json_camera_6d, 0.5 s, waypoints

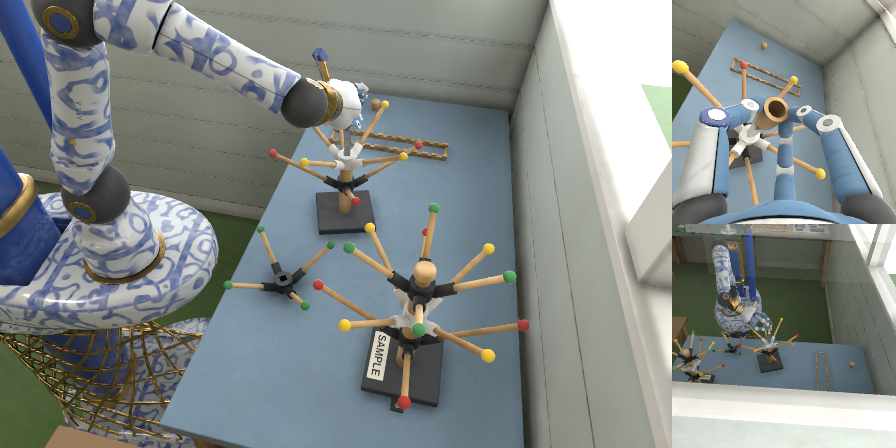R 37 -241 941, 34 -22 91, 92 28 -28, 19, tips 0 -32 149, 7 7 147, -8 7 147. Base. Camera 819, 1 -70 -71
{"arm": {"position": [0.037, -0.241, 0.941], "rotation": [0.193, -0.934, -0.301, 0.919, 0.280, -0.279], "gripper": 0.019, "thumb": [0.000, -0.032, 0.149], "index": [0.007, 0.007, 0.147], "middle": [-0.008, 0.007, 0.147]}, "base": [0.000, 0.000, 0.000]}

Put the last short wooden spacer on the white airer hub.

{"arm": {"position": [0.035, -0.215, 0.968], "rotation": [0.188, -0.934, -0.304, 0.918, 0.276, -0.283], "gripper": 0.005, "thumb": [0.000, -0.015, 0.144], "index": [0.002, -0.004, 0.142], "middle": [-0.005, -0.003, 0.143]}, "base": [0.000, 0.000, 0.000]}
